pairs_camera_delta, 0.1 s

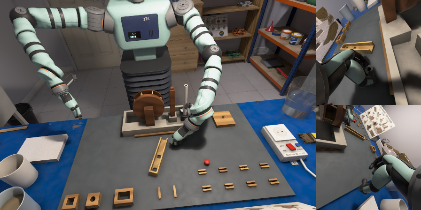R -345 48 745, 8 75 66, 63 48 -62, 21, tips 13 16 91, 14 62 91, 5 37 62. L 94 167 777, 6 60 79, 81 -49 31, 10, tips 14 -23 90, 15 -55 91, 5 -37 59. Base. Camera 650, -7 -75 -66

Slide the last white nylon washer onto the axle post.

R: position x=+0 y=+0 z=+0 rotation rx=+0.0 ry=+0.0 rz=+0.0 grip=+1 thumb thumb_x=+0 thumb_y=+0 thumb_z=+0 middle middle_x=+0 middle_y=+0 middle_z=+0 | L: position x=+1 y=+1 z=+1 rotation rx=+0.1 ry=+0.0 rz=-0.1 grip=-10 thumb thumb_x=+1 thumb_y=-3 thumb_z=-1 index index_x=+0 index_y=+2 index_z=+0 middle middle_x=+0 middle_y=+0 middle_z=-2
